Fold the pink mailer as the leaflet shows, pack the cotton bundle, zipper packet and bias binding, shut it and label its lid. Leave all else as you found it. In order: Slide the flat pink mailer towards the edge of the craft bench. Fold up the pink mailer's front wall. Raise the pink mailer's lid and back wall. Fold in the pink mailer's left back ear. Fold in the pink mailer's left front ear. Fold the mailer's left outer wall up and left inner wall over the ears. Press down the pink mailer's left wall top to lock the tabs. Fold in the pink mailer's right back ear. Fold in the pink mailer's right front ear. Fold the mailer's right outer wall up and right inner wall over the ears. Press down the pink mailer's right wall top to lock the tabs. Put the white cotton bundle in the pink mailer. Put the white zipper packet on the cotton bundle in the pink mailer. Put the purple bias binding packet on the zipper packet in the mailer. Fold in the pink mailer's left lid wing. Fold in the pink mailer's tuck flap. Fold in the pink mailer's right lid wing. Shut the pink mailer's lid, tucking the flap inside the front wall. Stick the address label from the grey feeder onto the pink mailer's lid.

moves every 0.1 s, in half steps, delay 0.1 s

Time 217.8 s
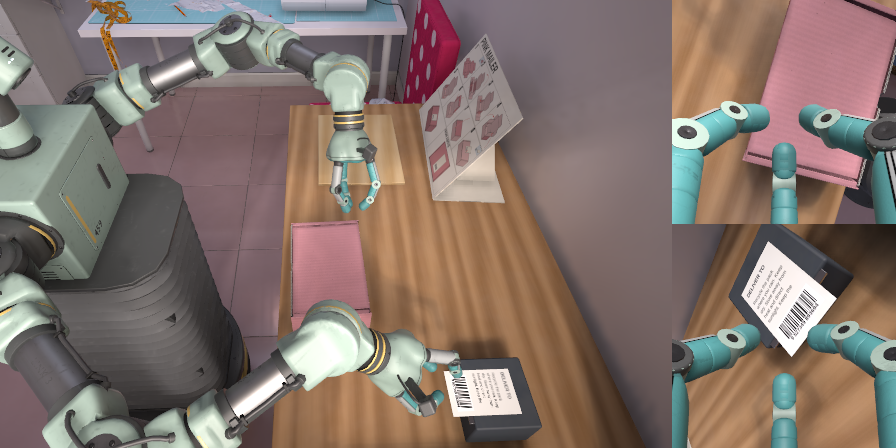C548 R544663317574567505433574496037t500473647i523513646m477513646e439636282 L511652403506586450437465430024t500520646i517490646m483490647e450601474

R516552500
R508544499
R503536500
R502530501
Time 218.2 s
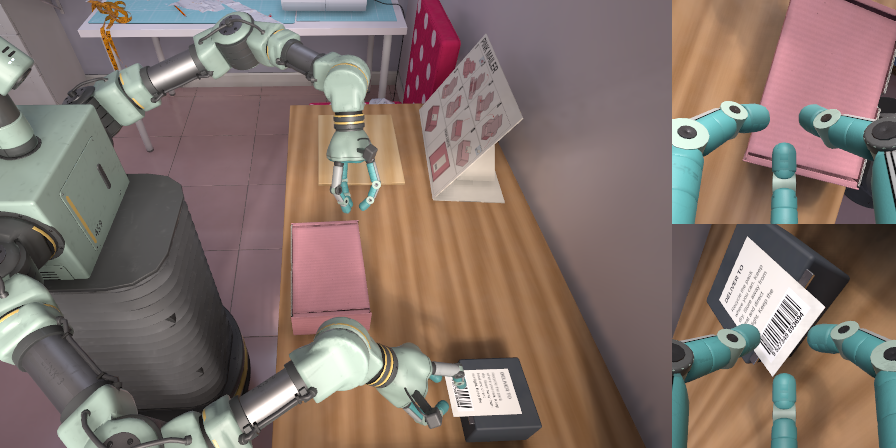C548 R548674317575566505434575496037t500473647i523513646m477513646e440642284 L511652403506586450438465430024t500520646i517490646m483490647e450601474

R503524503
R510514503
R516504503
R520496504
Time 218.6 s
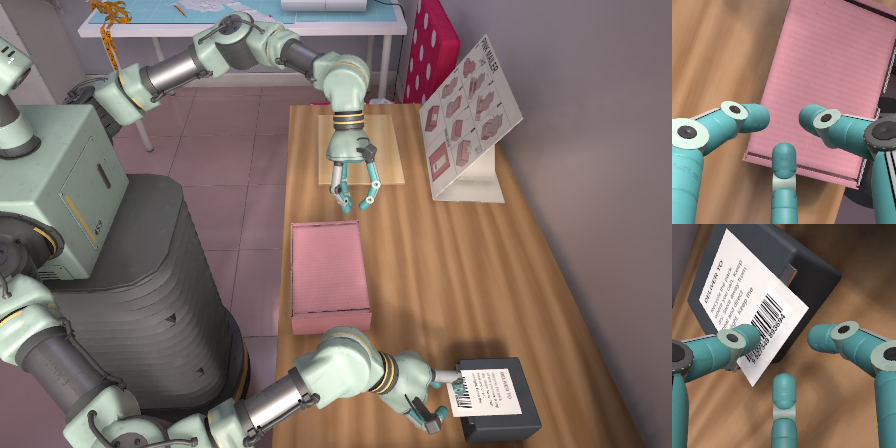C548 R549679317575566505434575496037t500473647i523513646m477513646e441645285 L511652403506586450437465430024t500520646i517490646m483490647e450601474

R519494503
R513494503
hold
hold
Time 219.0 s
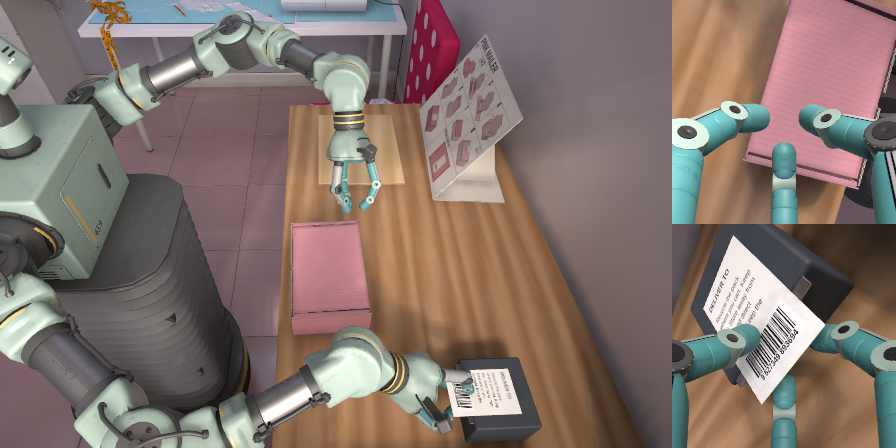C548 R553679317575566505434575496037t500473647i523513646m477513646e443645288 L511652403506586450438465430024t500520646i517490646m483490647e450601474

hold
Rt500504500i497498500m503498500
R497496500t500505500i496498500m504497500
Rt500505500
Rt500505500i496498500m504497500
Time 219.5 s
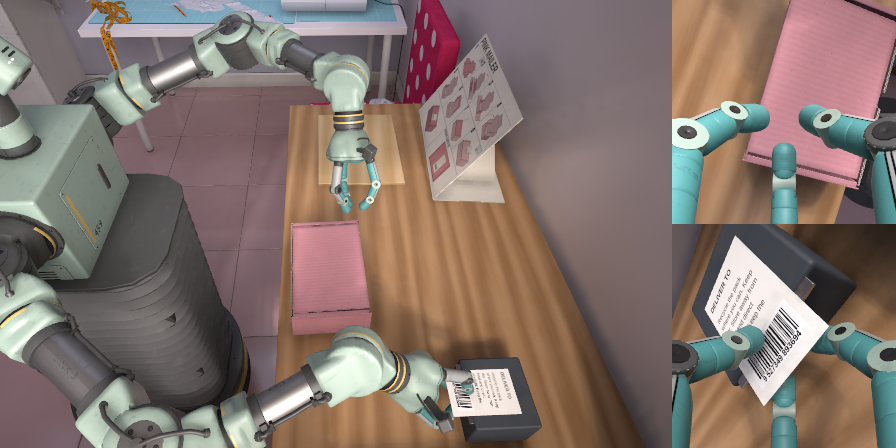C548 R553679317575566505434575496031t500477647i521512646m480512647e443645288 L511652403506586450437465430024t500520646i517490646m483490647e450601474

Rt500505500i496498500m504498500
Rt500505500i496498500m504498500
Rt500505500i496498500m504498500
Rt500501500i496497500m504498500
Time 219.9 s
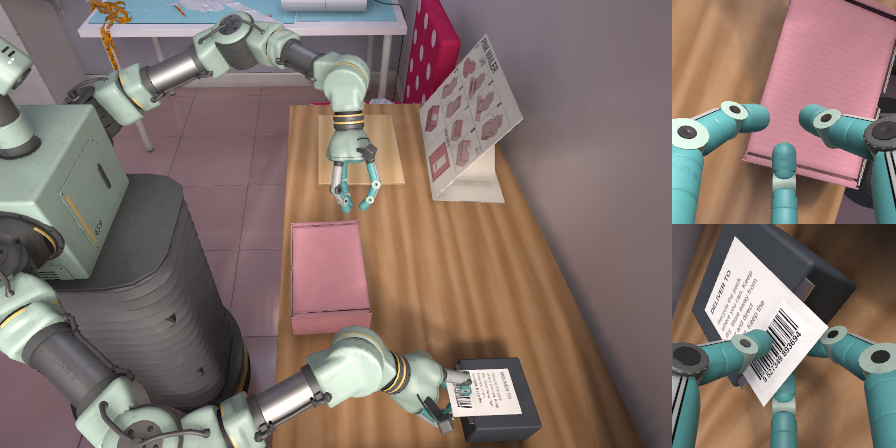C548 R553679317575566505434575496021t500482647i516510646m484509647e443645288 L511652403506586450438465430024t500520646i517490646m483490647e450601474

Ri496497500m504498500
Rt500499499i496497500m504498500
Ri496498500m504497500
Ri496498500m504497500
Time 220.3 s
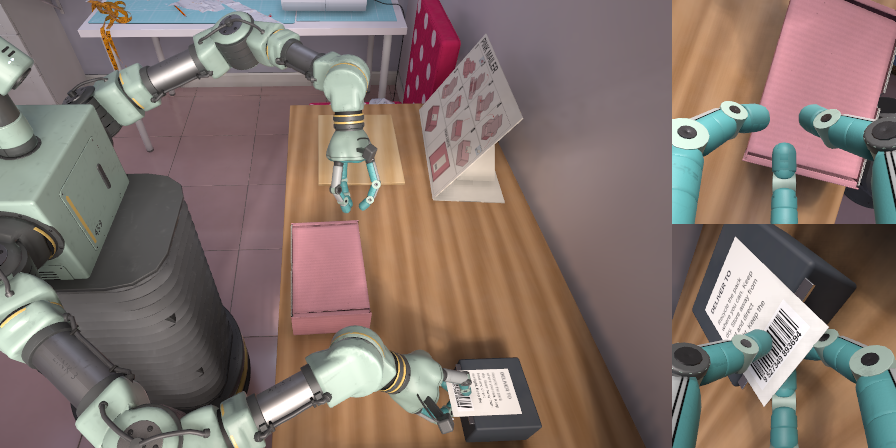C548 R553679317575566505434575496015t500482647i512507647m488507647e443645288 L511652403506586450438465430024t500520646i517490646m483490647e450601474

Ri496498500m505497500
Ri496497500m505497500
Ri496497500m505497500
Ri495497500
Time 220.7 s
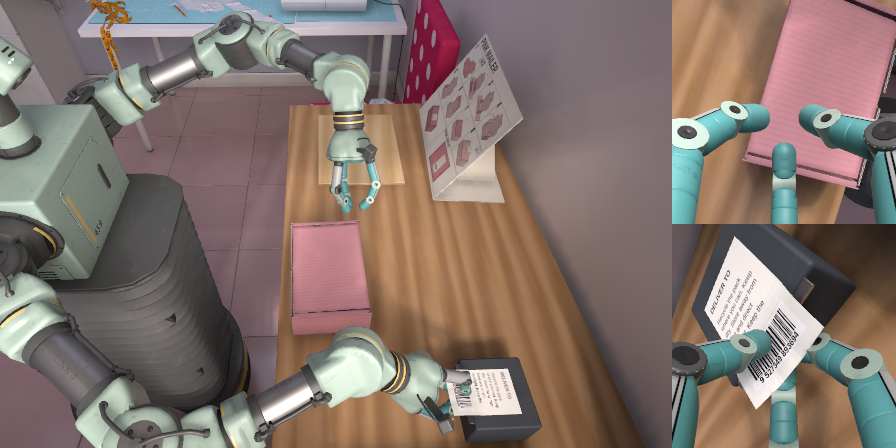C548 R553679317575566505434575496008t500481646i508504647m493504647e443645288 L511652403506586450438465430024t500520646i517490646m483490647e450601474

Rt500506498i492496495m508496495
Rt500519491i477488482m523487481
Rt500529482i467482466m535481465
Rt500529480i466483464m536482463
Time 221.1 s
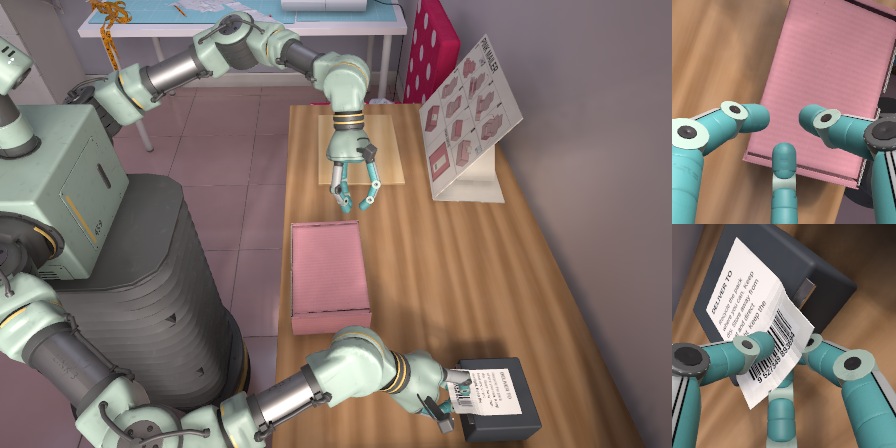C548 R553678317575566505434575496001t500485645i505500645m495499645e443645288 L511652403506586450438465430024t500520646i517490646m483490647e450601474

Rt500525484i469486471m532485470
Rt500520488i473488477m528488476
R493498502t500516491i477490482m524490481
R493496502t500513494i481493487m520492486
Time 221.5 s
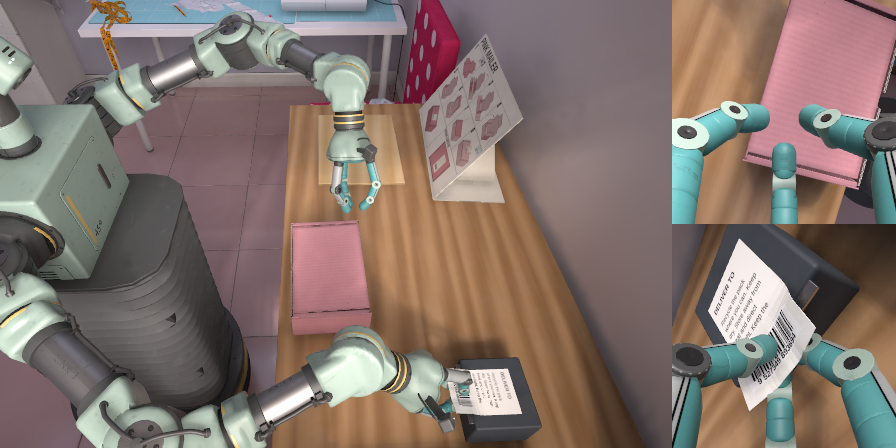C548 R554678317575566505434575496000t500486644i505499644m495499645e443645289 L511652403506586450438465430024t500520646i517490646m483490647e450601474

R496494502t500509497i486495492m515495491
R496494502t500505499i491498496m510498495
R496492502t500502499i494500498m507500497
hold
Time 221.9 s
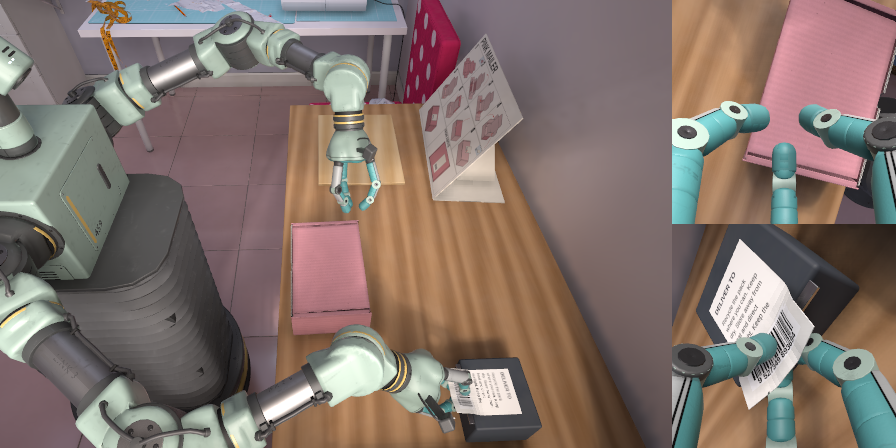C548 R554678317575566505434575496001t500486646i506500646m495500646e443644289 L511652403506586450437465430024t500520646i517490646m483490647e450601474

R496492502
R496492502t500504499m508498496
R497490503
R497490503t500503499i493498496
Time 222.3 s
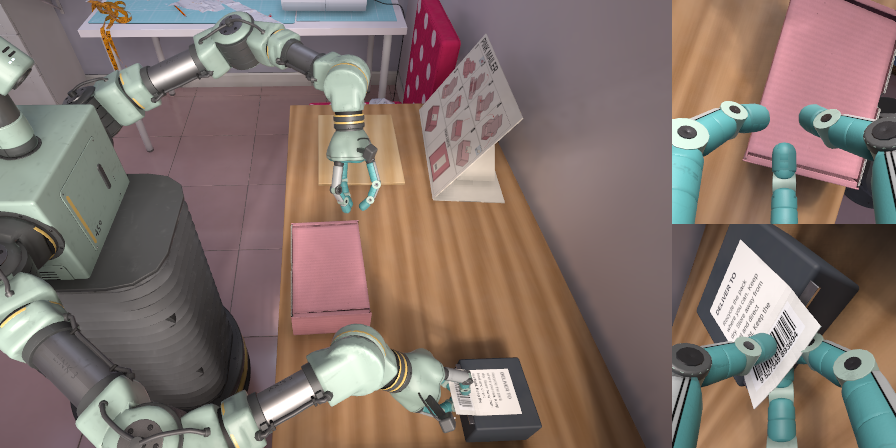C548 R554678317575566505434575496001t500486645i506501646m494501646e444644289 L511652403506586450438465430024t500520646i517490646m483490647e450601474

R497490503t500503499i492498496
Ri492497496m509497496
R496490502
hold
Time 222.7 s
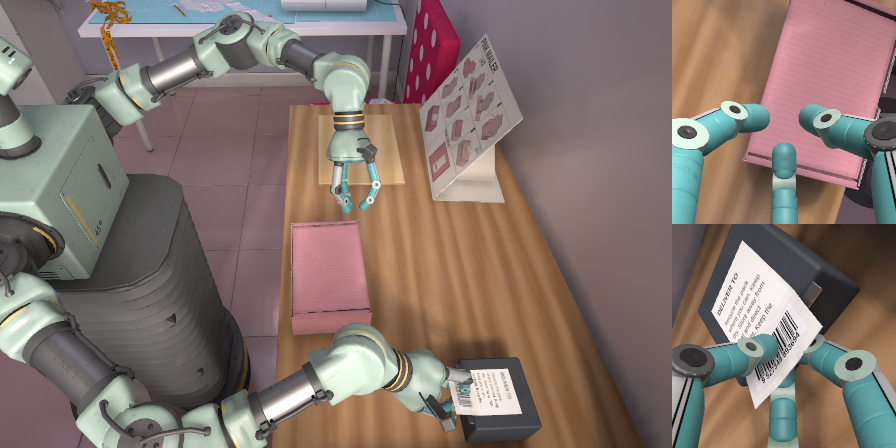C548 R554677317575566505434575496001t500487645i506503647m495502647e444644289 L511652403506586450438465430024t500520646i517490646m483490647e450601474

Rm509496495
Rt500502499
Ri491496495m509495495
hold
Rt500502499
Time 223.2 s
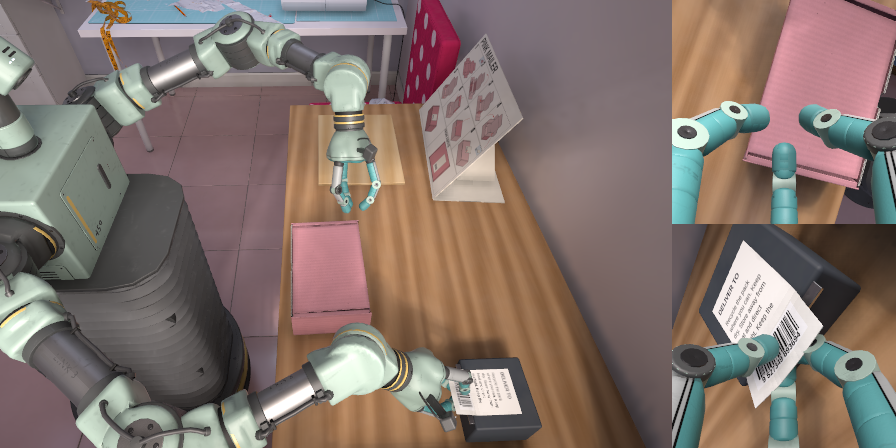C548 R554677317575566505434575496001t500488645i507503647m495503647e444643289 L511652403506586450438465430024t500520646i517490646m483490647e450601474

hold
R496492502 L496498502499496502500
R496480502 L493502502496476515500
R493468502 L492508501492452528500
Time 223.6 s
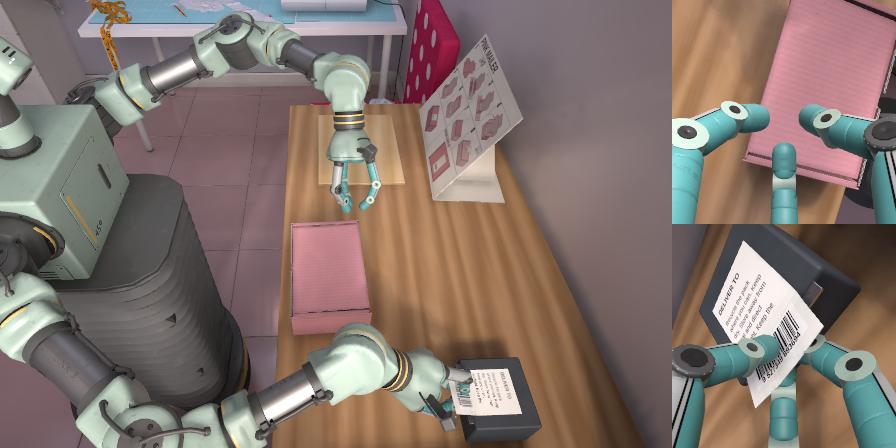C548 R554677317575566505434575496001t500488645i506503647m495503648e444643289 L511652403507586450438464430024t500520646i517490646m483490647e450601474

R493454502 L490512502491438539500
R490444502t500502499i490493494m511492492 L489510501489434541500
R487446502t500504499i489495494m512494493 L489510501489432543500
R487440502t500505498i488495493m513494492 L490512499489432543500
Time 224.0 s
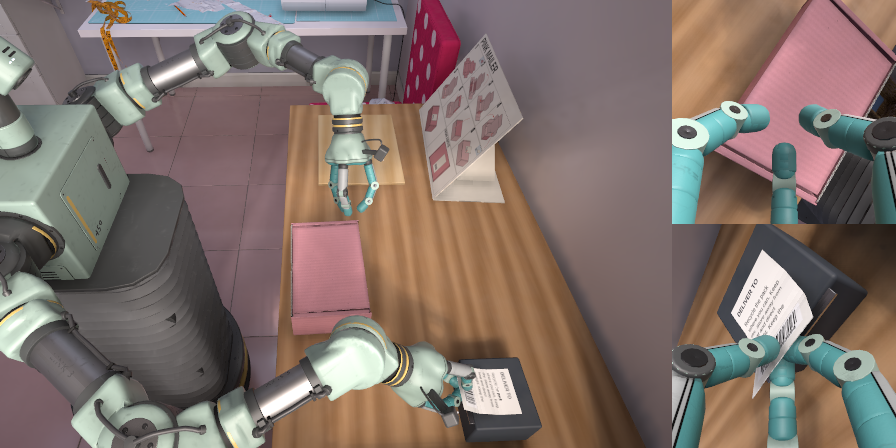C548 R553670317575566505434575496000t500488645i506502646m495501647e444640288 L510654402506585448474451417024t500520646i517490646m483490647e449601476

R487428502t500506498i487495493m514494492 L492512501489434543500
R486420501t500506497i486494492m515493491 L492512501489434543500
R483416501t500507497i485494491m516493490 L490512502488434545500e500502503
R482416503t500508496i484493490m518492489 L489512501490434546500
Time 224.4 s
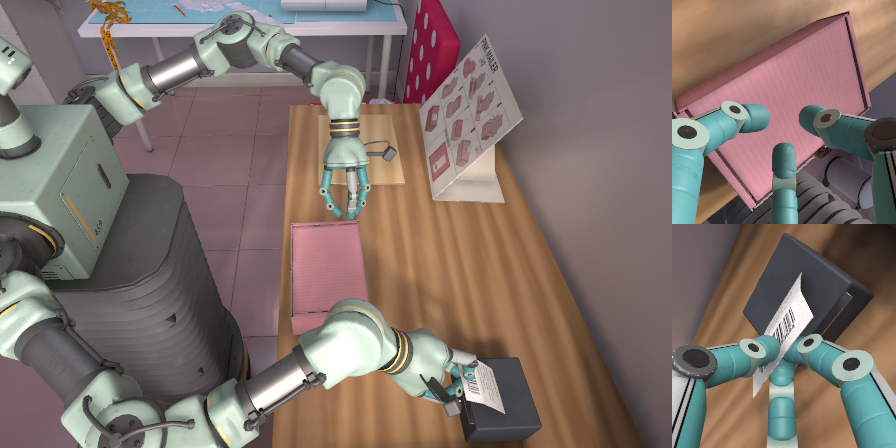C548 R551659317575566505434575496000t500488645i506501646m495501647e443634287 L509656402506583444524445420024t500520646i517490646m483490647e449602478

R479422509t500509495i483492489m519492487 L489510501490436546500
R473432519t500510495i482492488m520491487 L490510499490436546500
R456456546i481491487m520491485 L492512501490436546500
R438478573t500511494i480491486m521490485 L492512501490436549500
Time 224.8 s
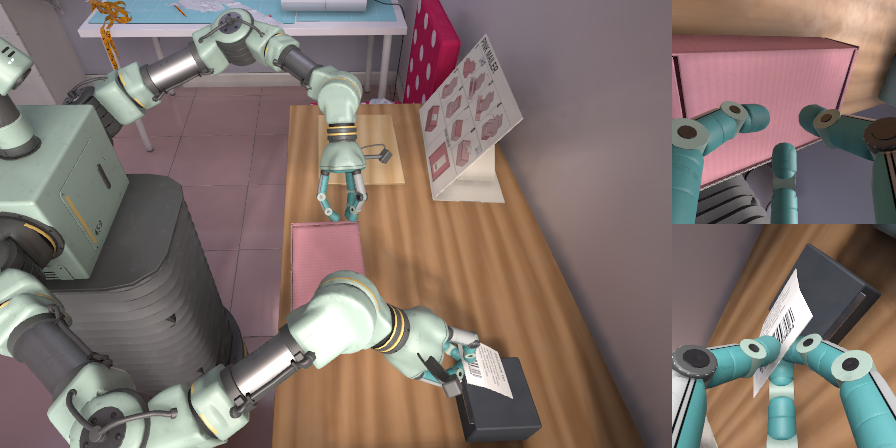C548 R548644318575566505434575496000t500489645i506501646m495501647e443626287 L507659402505581441569454444024t500520646i517490646m483490647e448601479

R424496593t500512494i479490486m522489484 L490510499490438549500
R420502598t500513493i478490484m523489483 L490510499490438549500
R419506599i477489484m524489482 L490512499490438549500
R419506599t500514492i476489482m525488481 L492512501491438550500
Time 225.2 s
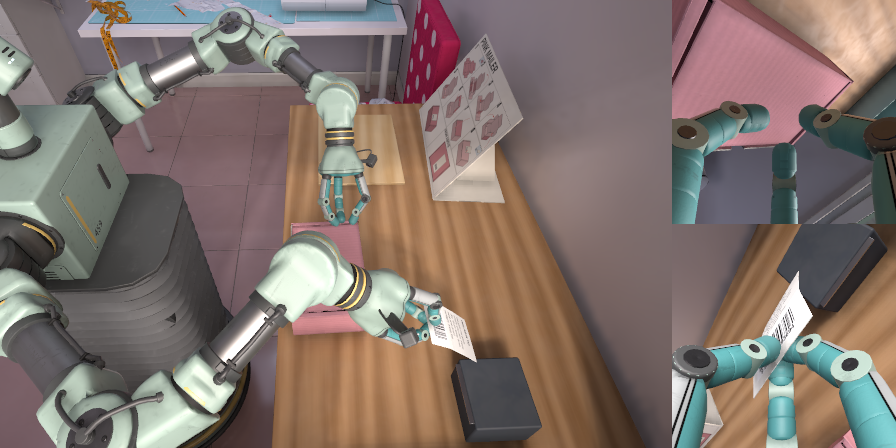C548 R535643333575566505434575496000t500489645i505500646m495500647e441624285 L506661401505578438596478480024t500520646i517490646m483490647e448601480

R419508599t500515492m526488480 L489512501490440552500
R420510598t500516491i475488481m527487479e521478531 L490512499490440552500
R419514596t500516490i474488479m528487477e524478536 L490512499490440552500
R419514596t500517489i473487478m528486476e528478542 L492510501493444549500
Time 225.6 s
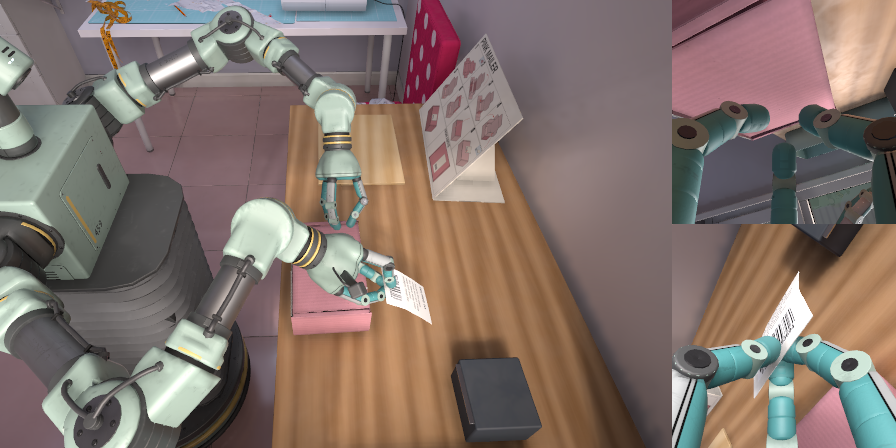C548 R521645351575566505434575496000t500490645i505500646m495500647e443622288 L505664401505576435598511519024t500520646i517490646m483490647e447601481

R417518595t500518489i472486477m529486475e531476553 L493506499494462535500
R418520593i471486476m530485474e530464557
R417524592499498502500t500519488i471485475m531485473e528452566 L497498500
R423524584i470485474m532484472e526448572
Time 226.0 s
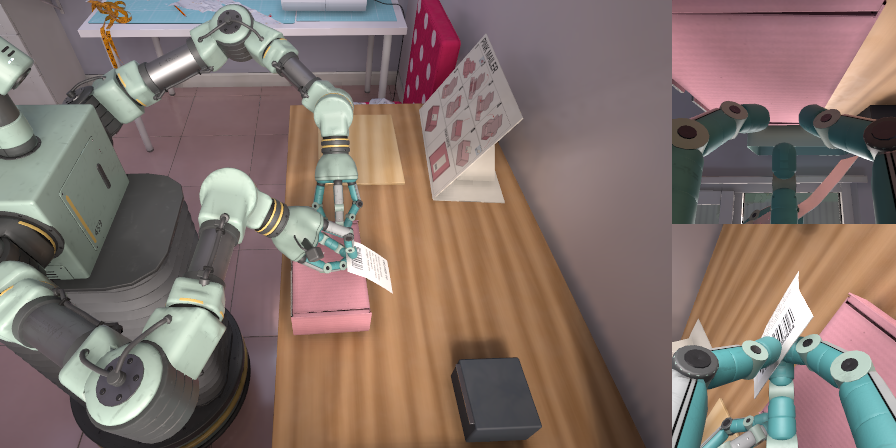C548 R506648368575566505434575496000t500490644i505500646m495500647e448616297 L504666400504574433584534543024t500520646i517490646m483490647e447600481

R447516557t500520487i469485473m532484471e517462554
R474506528t500521487i468484472m533483470
Rt500521486i468484471m534483469
R498498499t500522485i467483469m534483467
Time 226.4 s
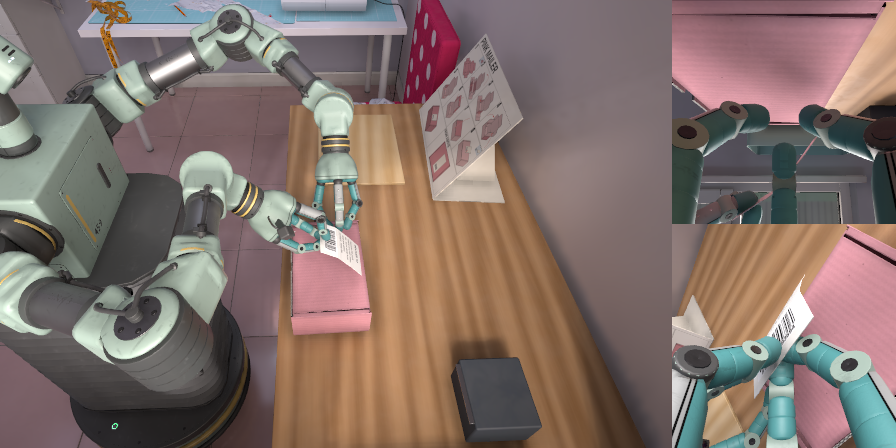C548 R495652380575566505434575495000t500490644i505500646m495500647e451608307 L504666401504574433584534543024t500520646i517490646m483490647e447600481

Rt500523485i466483468m535482466
Rt500523484i466483467m536482465
Rt500524484i465482466m536481464
R496508499t500524483i465482465m537481463
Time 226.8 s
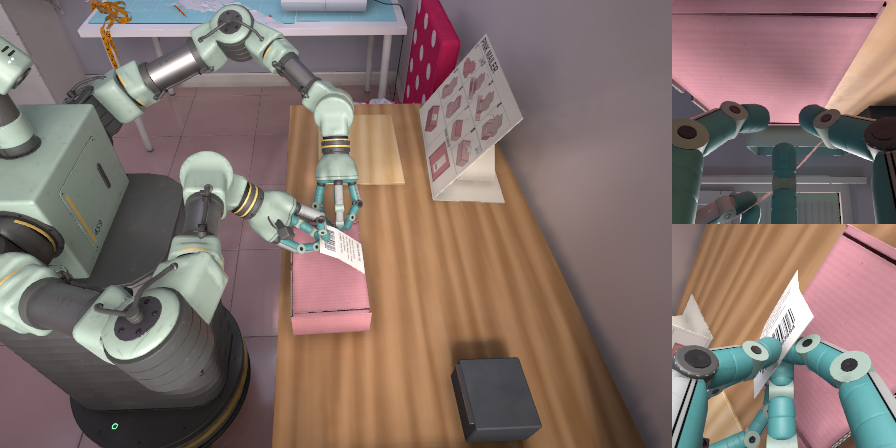C548 R495652380575566505434575495000t500490644i505500646m495500647e451608307 L504666401504574433584534543024t500520646i517490646m483490647e447600481

R491528498t500525482i464482463m537481461e501506498
R487542497t500526482i463481462m538481460e503510500
R484544497t500526481i463481461m539480459e504514501
R483540499t500527481i462481460m539480458
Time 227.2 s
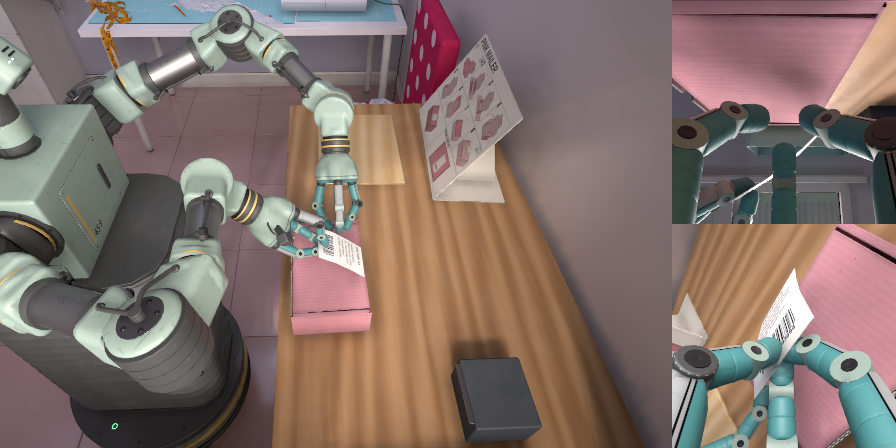C548 R495656379575566505434575495000t500490644i505500646m495500647e452609307 L504666401504574433584534543024t500520646i517490646m483490647e447600481

R483536499
R482532500e506510505
R480532499e504498508
R480532499e501484514
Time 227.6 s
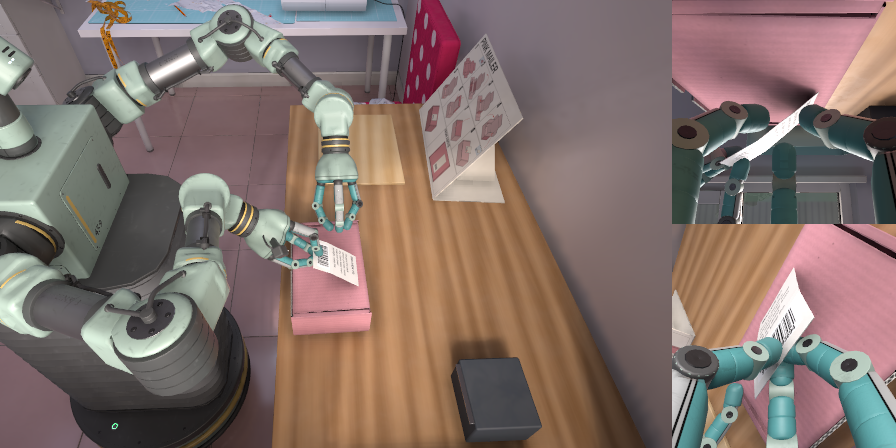C548 R492664379575566505434575495000t500491644i505500646m496500647e453611307 L504666401504574433584534543024t500520646i517490646m483490647e447600481

R482534500e500474518
R484532500e499464526
R484534500e500458531
R488526498e498464530 L499500489
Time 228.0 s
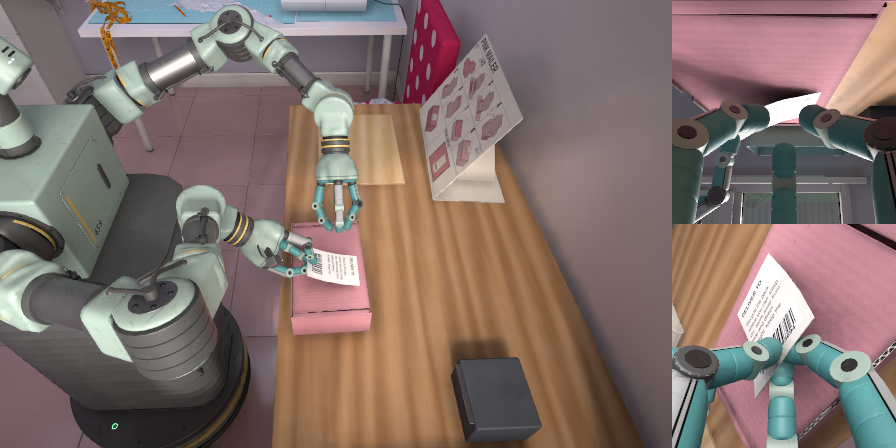C548 R489670379575566505434575495000t500491644i505500646m496500647e453606311 L504666401504574433584534543024t500520646i517490646m483490647e447600481

R493514499e499480517 L499508467
L500512448
L500512438
L500512435e519512443
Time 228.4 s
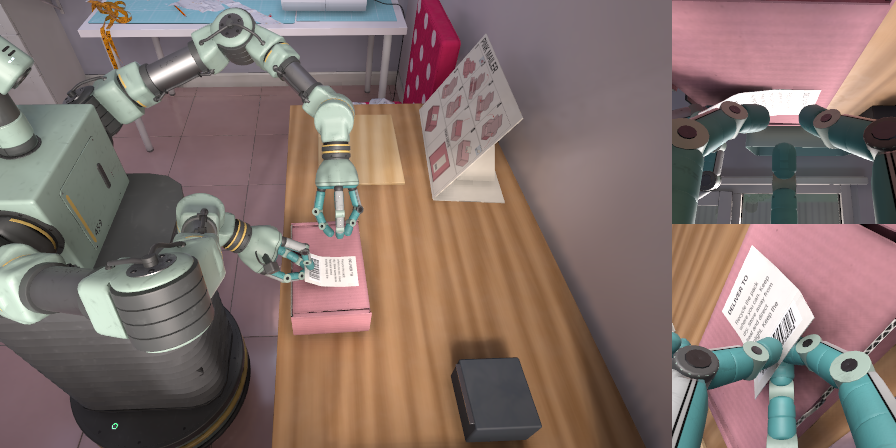C548 R488674379575566505434575495000t500491644i505500646m496500647e452601315 L504667396504574433584534543024t500520646i517490646m483490647e449601477

L499514436e517512443
L499516442
L501516449
L501516462
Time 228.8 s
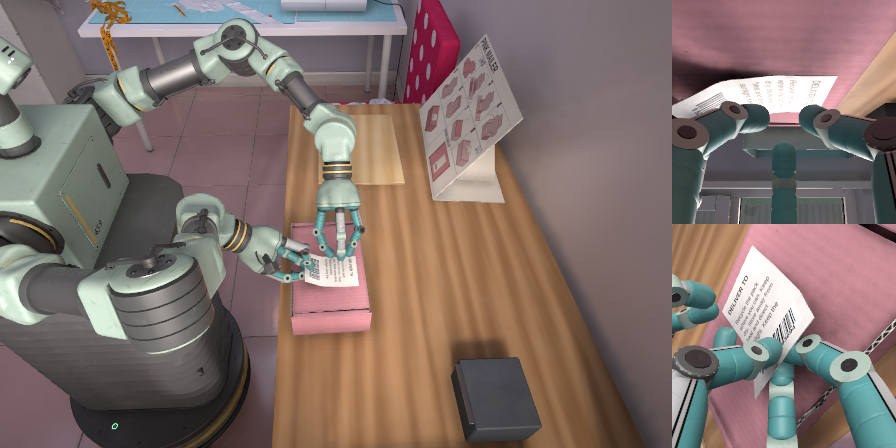C548 R488674379575566505434575495000t500491644i505500646m495500647e452601315 L505670384504574433584534543024t500520646i517490646m483490647e452602467

L498518480
L498522493
L497522500
L496520502
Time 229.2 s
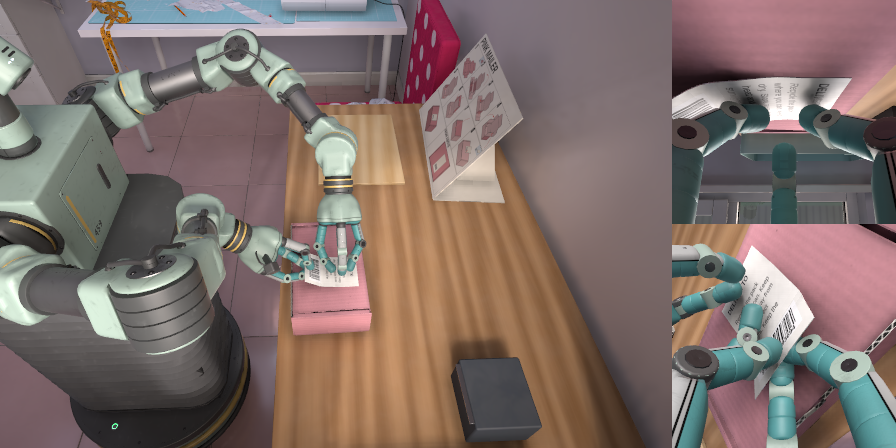C548 R488674379574567505434575495000t500491644i505500646m496500647e452601315 L506674379504574433584534543024t500520646i517490646m483490647e453605463

hold
Lt500503502i503501501
Li504502502
Lt500505503i505502502
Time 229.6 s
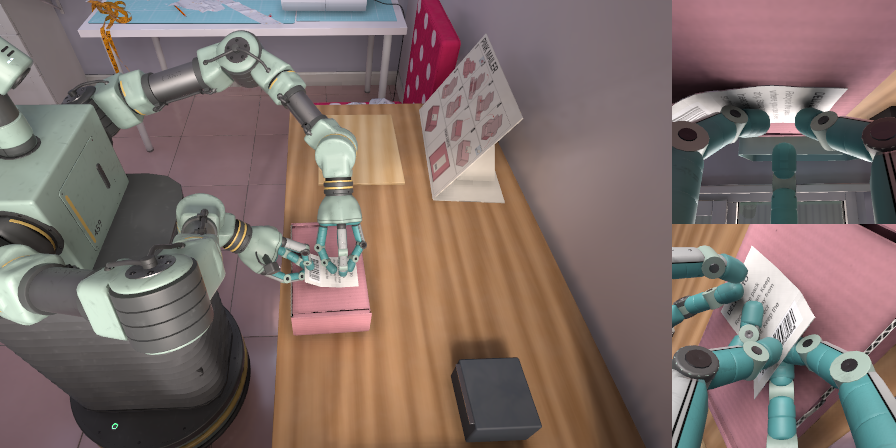C548 R488674379574567505434575495000t500491644i505501646m495500647e452601315 L506674379505574433584533543021t500517645i515489646m483490647e454606463

Lt500506503
Rt500514491i478488483m523488482 Li506502502
Rt500499500i499500500m501500500 Lt500507503i507503502
Rt500499500i501501500m499501500 Lt500508504
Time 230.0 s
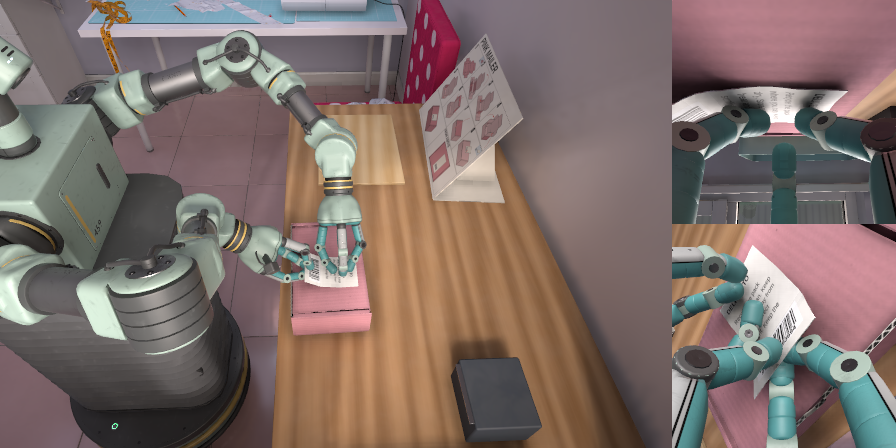C548 R487674379574567505434575495000t500491644i505501646m495500647e452601315 L506674379505574433584533543021t500517645i515489646m483490647e454606463

Rt500498500i502501500m498501500 Li508503502
Rt500497499i502501499m497502499 Lt500509504
Rt500493500i508505499m491505499 Lt500510503i508502501
Rt500491502m488508499 Lt500510503
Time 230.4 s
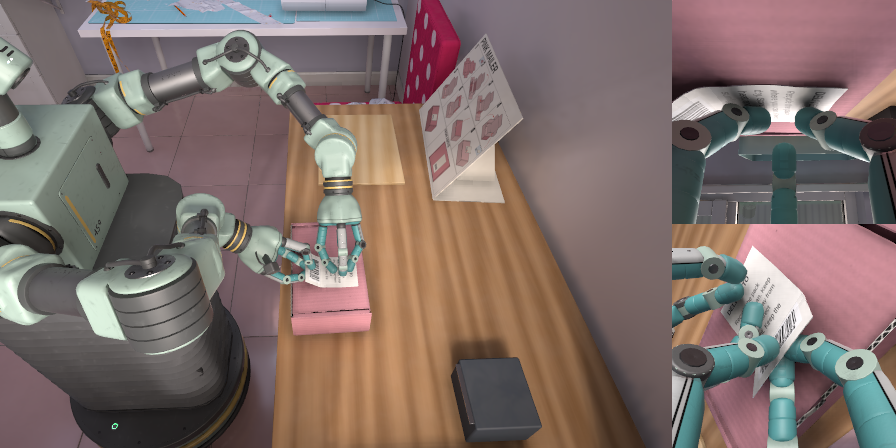C548 R488674378575567505434575495002t500487644i508503647m494502647e452601315 L506674379505574433584533543021t500517646i516490646m483490647e454606463

Rt500495502i507505500m487508499 Lt500511504
Rt500500502i504503501m489507500 Lt500511504i508501502
Rt500503501m491505500 Lt500511504i508501502
Rm492503501 Lt500512504
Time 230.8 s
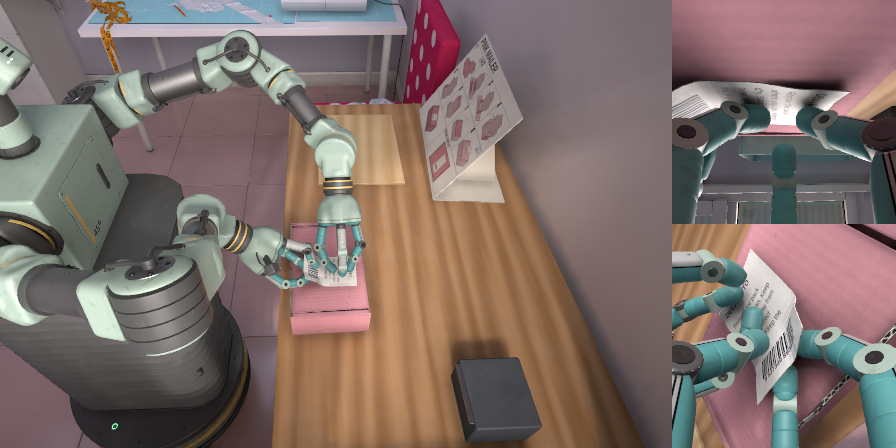C548 R488674378575567505434575495019t500480646i515508646m486510645e452602315 L506674379505574433584533543023t500518646i517491646m483490647e454605463

hold
Ri499500500m493500502 Lt500513504i507500502
Li507500503
hold
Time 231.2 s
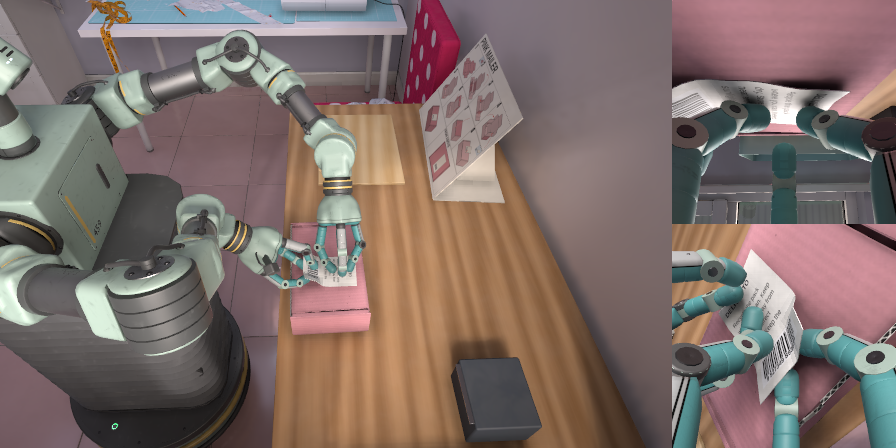C548 R488674378575566505434575495020t500483647i516509647m484512645e452601315 L506674379505574433584533543023t500518646i518491646m483490647e454605463

Rm495499503 Lt500513505i507499503
Rm502498501 Lt500514505
Rm505498500
Rm506498499 Li507498503
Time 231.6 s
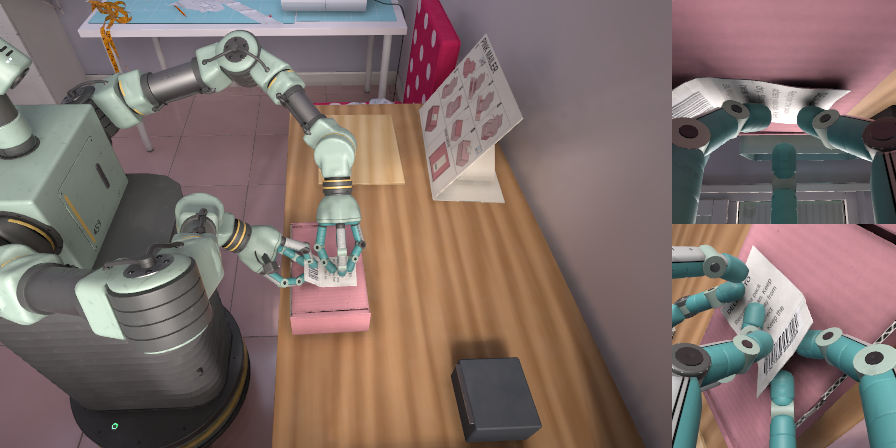C548 R487674379575566505434575495022t500483647i515509647m479511648e452601315 L505674379505574433584533543023t500519646i518492646m483490647e454606463

hold
R501502498 Li508497503
Re500500500 Lt500515504
R501502498
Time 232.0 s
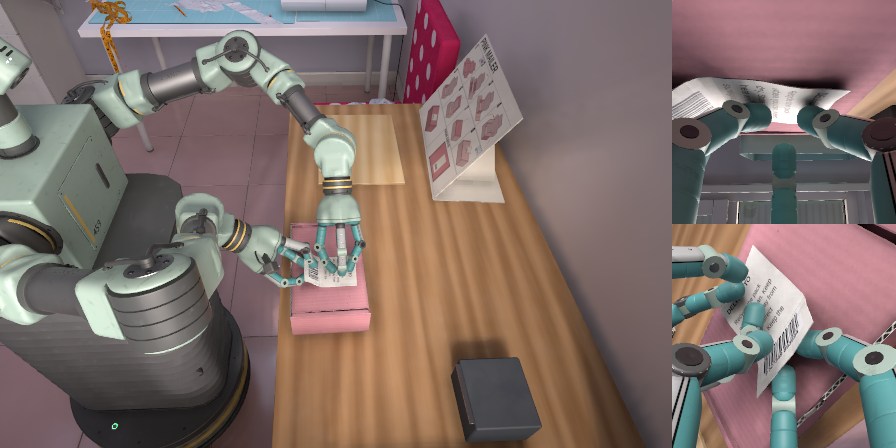C548 R487674379575566505434575495019t500483647i515508647m484509647e452601315 L505674379505574433584533543023t500519646i517492647m483490647e454606463

Li508496502
hold
hold
R490494499 Li507496503
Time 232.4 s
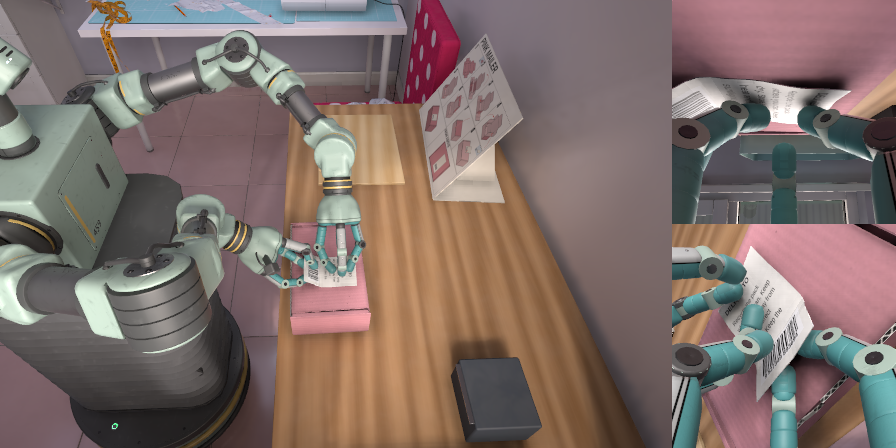C548 R488674378575566505434575495018t500483647i515508647m485509647e452601315 L505674379505574433584533543023t500519646i518491647m483490647e454606463

R483492499502502501500
R474488499
R473488498
R469484500 Li507498502
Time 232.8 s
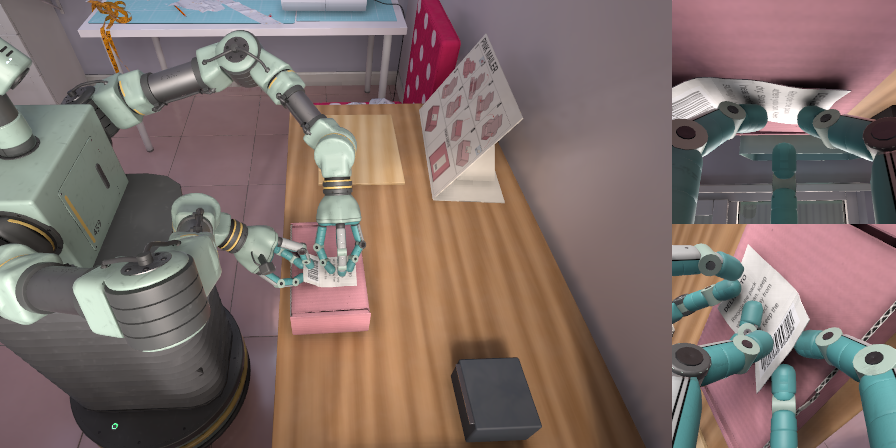C548 R485674378574567505433574496018t500483647i515508647m485509647e452600315 L505674379505574433584533543024t500519646i518489647m483490647e454606463

R470482498
R479484500 Li506499502
hold
hold
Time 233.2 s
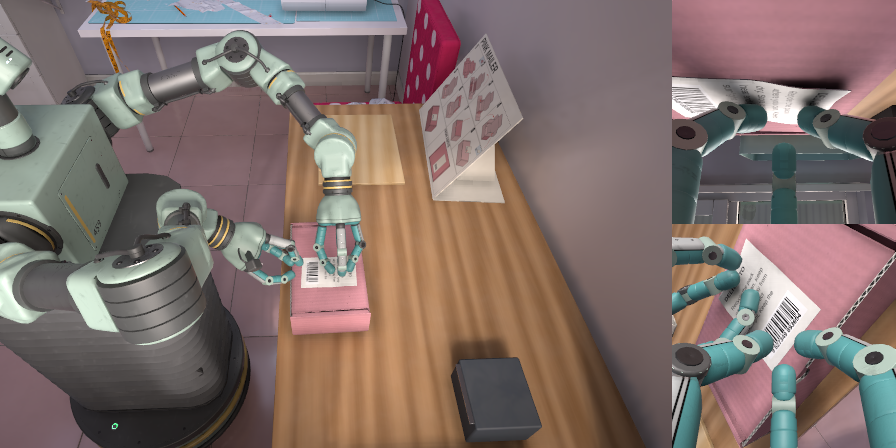C548 R480671378574567505433574496018t500483647i515508647m485509647e451597316 L505674379505574433584533543024t500519646i518489647m483490647e454606463

hold
R517490504 Li506500502
R536482507e495496490
R549490507e499504492
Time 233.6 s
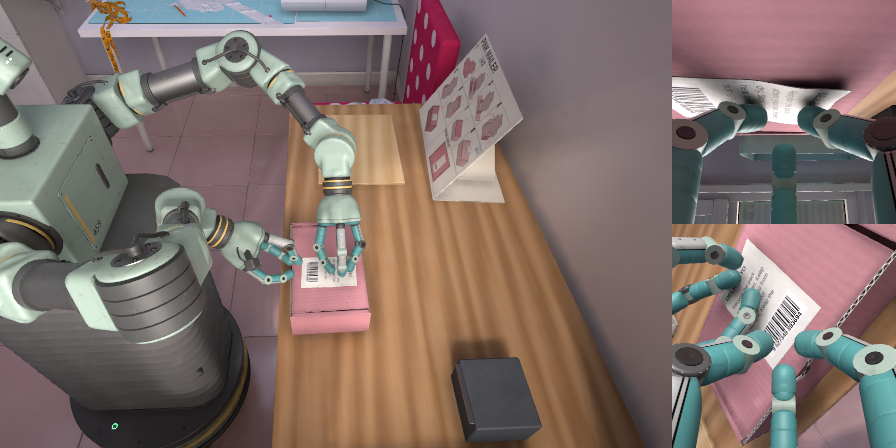C548 R480670378574567505433574496018t500483647i515508647m485509647e451597316 L505674379505574433584533543024t500519646i518489647m483490647e454606463

R547508506
R533524504
R519528503 Li505501501
R509526502 Lt500514505
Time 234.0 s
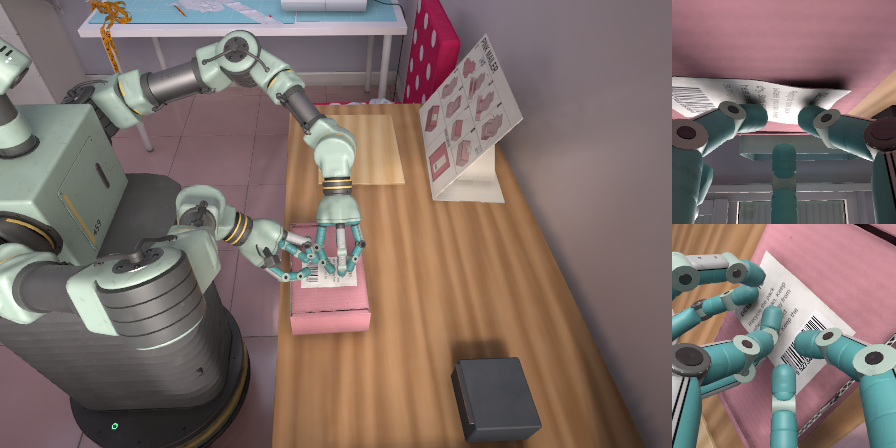C548 R489671379574567505433574496018t500483647i515508647m485509647e451599315 L505674379505574433584533543025t500519646i518489647m483490647e454606463

R503524500
R496516499
R486508498
R477504499i501502500e499490510
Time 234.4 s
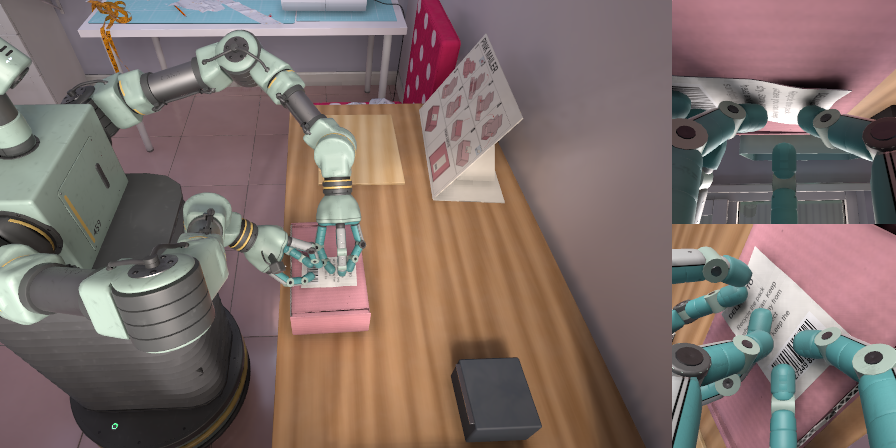C548 R490675380574567505433575496017t500483647i514507646m485507646e453602316 L505674379505574433584533543025t500519646i518489647m483490647e454606463

R476504498e498482512
R483502499i501504501m500503501e498486512 Lt500514504i504502501
Rm500504501
Ri502505502m500505501
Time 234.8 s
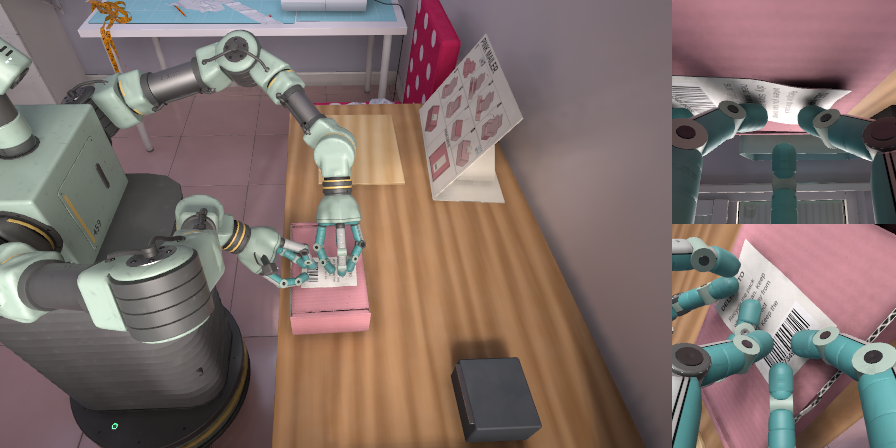C548 R486675379575566505434575496016t500483647i514506646m485506646e453600317 L505674379505574433584533543025t500519646i519489647m483490647e454606463

Rm499505501 Lt500513504i503502501
hold
R496500499t500496500i505508501m495507501 L497514500t500517504i507500500m496498500
R496486499t500488500i514513501m486512501 L499500502t500528502i515495500m489493500
R497468495t500480500i524519500m476518500 L499482504t500538500i524490499m483490500
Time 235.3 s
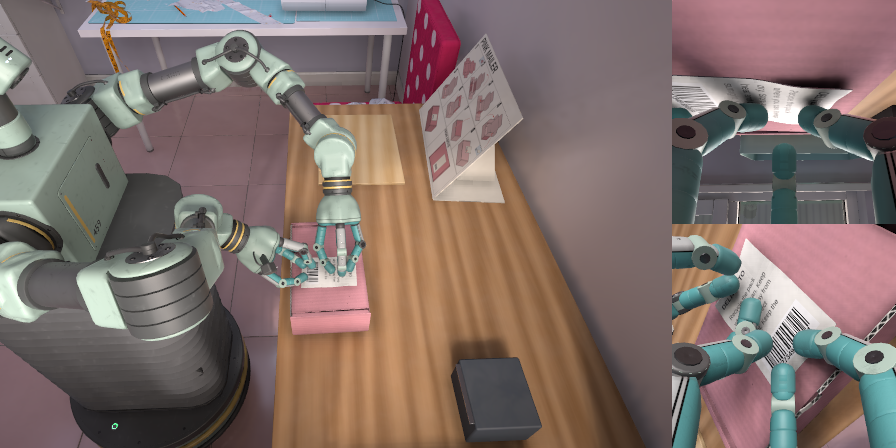C548 R486675379575566505434575496020t500481647i515508646m485508646e452600318 L505674379505574433584533543027t500520646i519490647m481489647e454606463

R500448479t500481500i527519499m474518499 L505458522t500539499i524488499
R502434457i518510499m484509499 L508440543t500530498i512492499m491495500
R501426433i503499500m497499500e440464410 L500426568t500508499i499498500
R500422419i495494501m504495501e427468397 L486420582t500487501i493501501
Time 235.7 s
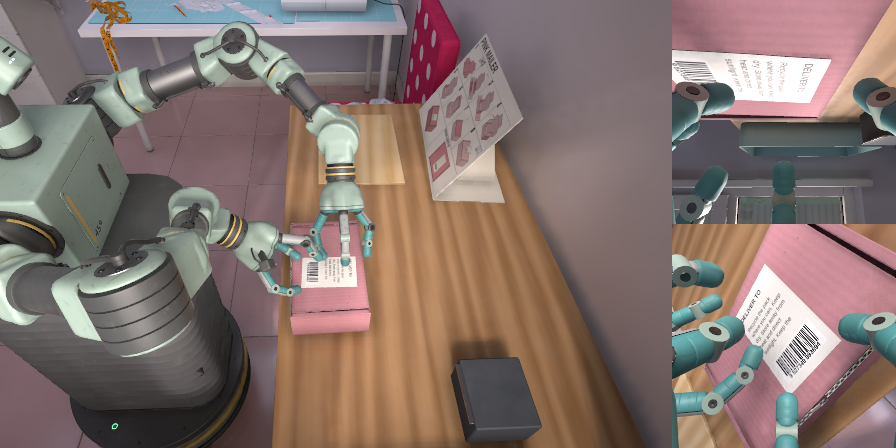C548 R487666374574567505433574496074t500461647i541526646m460526646e448595311 L507667384504574433584533543082t500560645i542479646m466480647e452602465

R500420411e417478393 L479420593t500480502
R503426416m503497500e419490400 L482428590t500483501
R501450443e445498435 L490452562
R501476474e476500472
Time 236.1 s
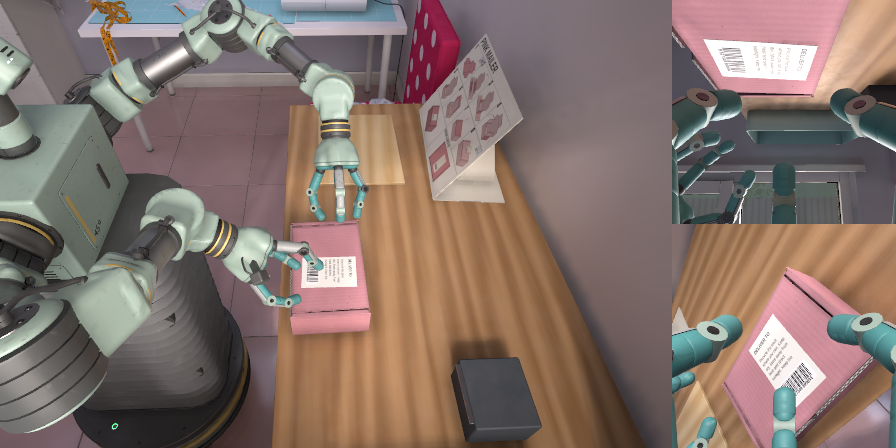C548 R487652358574567505433574496065t500460647i535521647m465520647e433590292 L504653400505574433584533543065t500542647i535480647m465480647e445593478

hold
R502498501
hold
hold
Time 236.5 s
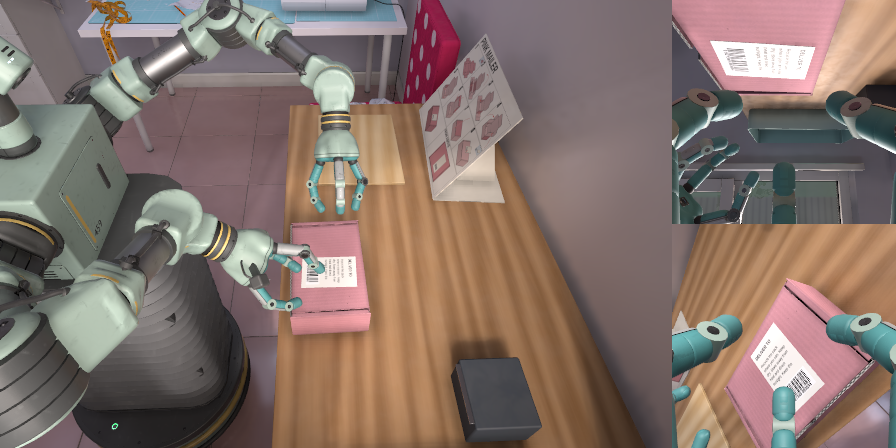C548 R488651357574567505433574496064t500460647i535520647m465520646e430590288 L504652402504574433584534543064t500540647i535480647m465480647e444592480

hold
hold
hold
hold
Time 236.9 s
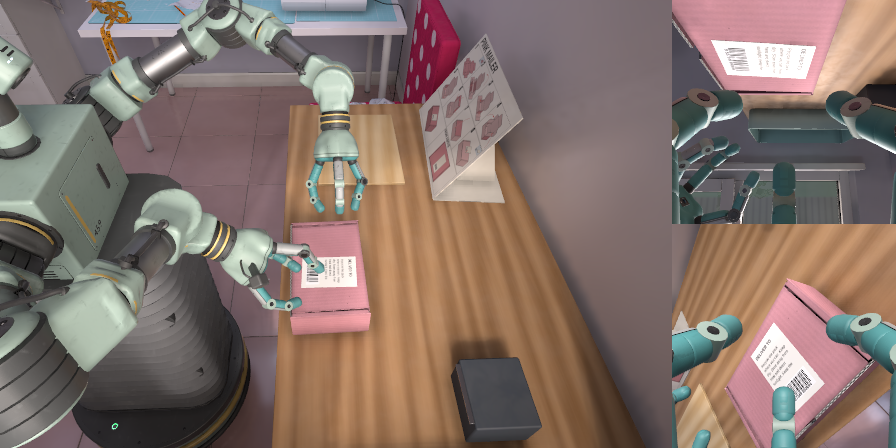C548 R488651357574567505433574496064t500460647i535520647m465520646e430589289 L504652401504574433584534543064t500540647i535480647m465480647e444592480

hold
hold
hold
hold
